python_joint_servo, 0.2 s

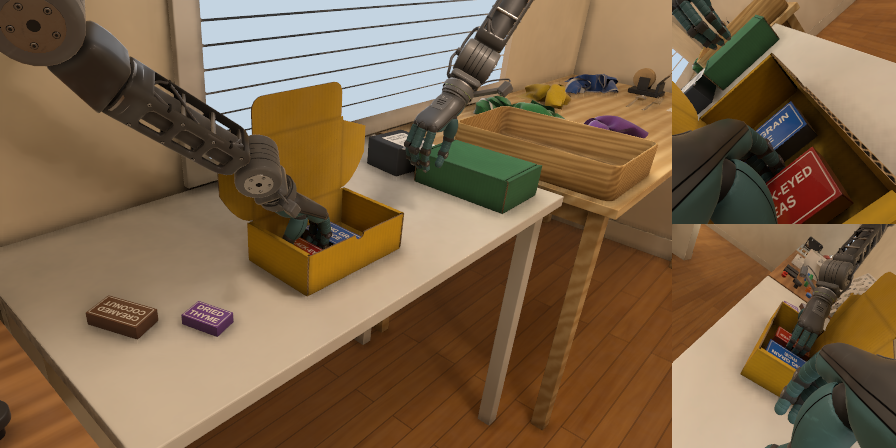R joints -45 80 -38 118 -31 7 37, 75 -278 868, 2 6 -100, 18 98 7, 29, tips 15 25 124, 21 69 125, 4 69 125, -13 69 122. L joints 38 31 -124 96 -13 -20 39, 136 35 759, 9 0 -100, 8 100 0, 50, tips 15 -15 124, 21 -80 125, 4 -80 125, -12 -81 122. Torso joints 637. Base. Camera -450 680 1271, 56 -69 -46, -77 -64 4
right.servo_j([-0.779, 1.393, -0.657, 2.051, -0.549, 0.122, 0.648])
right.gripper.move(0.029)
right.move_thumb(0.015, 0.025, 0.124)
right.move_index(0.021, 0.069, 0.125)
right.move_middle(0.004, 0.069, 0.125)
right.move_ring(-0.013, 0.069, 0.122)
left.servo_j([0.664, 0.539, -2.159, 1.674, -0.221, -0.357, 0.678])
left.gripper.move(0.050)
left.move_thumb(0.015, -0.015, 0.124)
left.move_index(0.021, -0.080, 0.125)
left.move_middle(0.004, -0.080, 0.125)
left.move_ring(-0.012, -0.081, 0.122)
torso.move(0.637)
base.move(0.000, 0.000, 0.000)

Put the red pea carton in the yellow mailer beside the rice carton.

right.servo_j([-0.785, 1.394, -0.652, 2.054, -0.546, 0.122, 0.645])
right.move_thumb(0.015, 0.024, 0.124)
right.move_ring(-0.012, 0.070, 0.122)
left.servo_j([0.662, 0.536, -2.160, 1.670, -0.221, -0.357, 0.677])
left.gripper.move(0.053)
left.move_thumb(0.015, -0.013, 0.124)
left.move_index(0.021, -0.082, 0.125)
left.move_middle(0.004, -0.082, 0.125)
left.move_ring(-0.013, -0.084, 0.122)
